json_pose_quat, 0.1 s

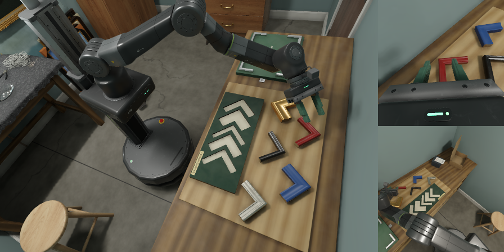R 880 193 942, 66 -43 -62, -55 -83 0, 47. Base. Camera 834 -325 1599, -42 36 -83, 83 53 -19
{"arm": {"position": [0.880, 0.193, 0.942], "rotation": [0.125, 0.861, -0.259, 0.419], "gripper": 0.047}, "base": [0.000, 0.000, 0.000]}

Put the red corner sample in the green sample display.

{"arm": {"position": [0.886, 0.188, 0.921]}}
